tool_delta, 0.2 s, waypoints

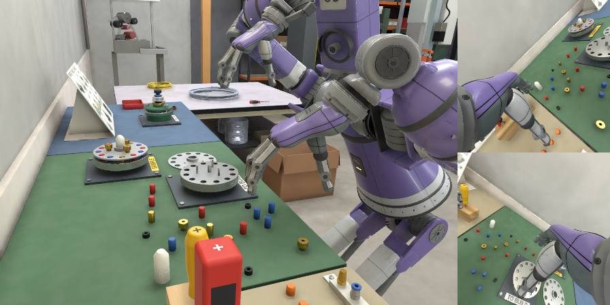R 50 117 805, 0 100 0, -96 0 -29, 96, tips 15 -12 123, 21 106 124, 4 106 125, -13 107 122. L 103 229 496, 0 100 5, 100 0 -8, 96, tips 15 12 123, 21 -106 124, 4 -106 125, -13 -107 122. Base. Camera 436, 1 34 94, 100 -2 0

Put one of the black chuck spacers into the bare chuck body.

R500500500500500500500 L518464510500497509500 B500500500
